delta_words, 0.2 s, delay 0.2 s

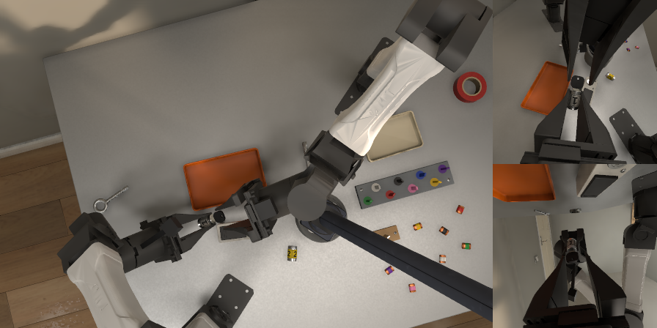R -39 862 -36, -89 27 -36, 40 12 -91, 35. L -72 870 -44, 74 59 31, 37 3 -93, 18. Camera 989, 0 100 7, 100 0 0

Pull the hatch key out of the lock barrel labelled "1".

R left 6 down 5 away 2 tipnear 1 cw 1 close 6 L close 5
